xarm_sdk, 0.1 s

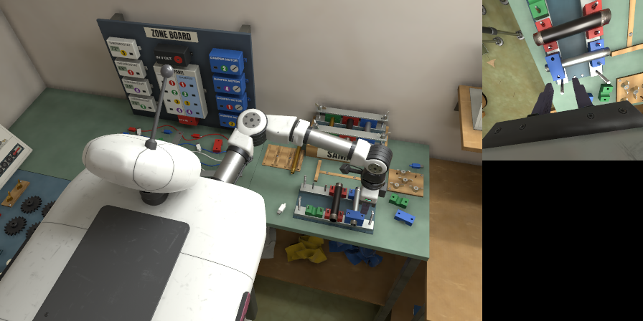R 564 -428 964, 0 -1 -100, 100 -5 0, 37. Base. Camera -185 -329 2034, 60 24 -76, 29 -95 -8
arm.set_servo_cartesian([563.7, -427.9, 964.1, -179.9, 0.4, 87.3])
arm.set_gripper_position(289)
base.move(0.0, 0.0, 0.0)

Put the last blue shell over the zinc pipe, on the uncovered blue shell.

arm.set_servo_cartesian([581.6, -477.3, 973.1, -179.9, 0.4, 82.3])
